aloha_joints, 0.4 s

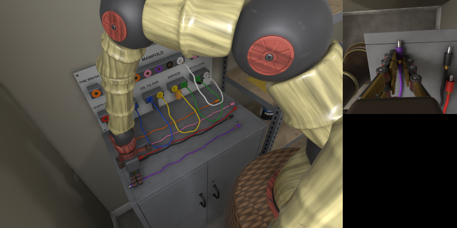R joints -40 41 34 87 19 18 -75, 430 378 21, -6 8 -99, 99 14 -5, 12. Torso joints 464. Base. Camera -45 309 781, 71 -19 -68, -36 -93 -11
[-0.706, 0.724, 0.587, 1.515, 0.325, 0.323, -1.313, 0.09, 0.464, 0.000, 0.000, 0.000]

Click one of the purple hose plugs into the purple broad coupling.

[-0.701, 0.702, 0.580, 1.533, 0.314, 0.338, -1.290, 0.00, 0.464, 0.000, 0.000, 0.000]
